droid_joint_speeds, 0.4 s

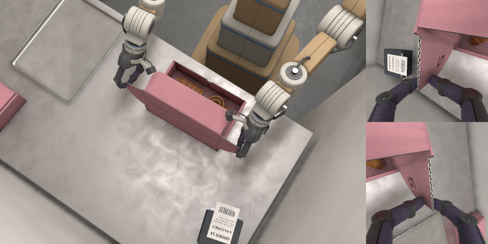R joints 41 -2 -11 66 6 -77 25, 616 -232 213, 50 -3 -87, 80 -35 48, 4, tips 0 -12 144, 0 9 143. L joints 48 -7 -16 51 -1 -70 33, 635 160 207, 49 -2 -87, -84 -27 -47, 4, tips 0 11 143, 0 -9 143. Torso joints 707. Base. Camera 860 101 1360, -19 -11 -98, -47 88 -1

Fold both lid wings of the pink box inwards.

[0.02, 0.00, -0.09, -0.04, -0.09, 0.01, 0.18, 1.00, 0.000, 0.049, -0.023, 0.000, -0.069, -0.041, 0.02, -0.05, -0.06, -0.05, 0.04, 0.02, 0.03, 1.00, 0.000, -0.047, -0.023, 0.000, 0.066, -0.038, -0.001, 0.000, 0.000, 0.000]
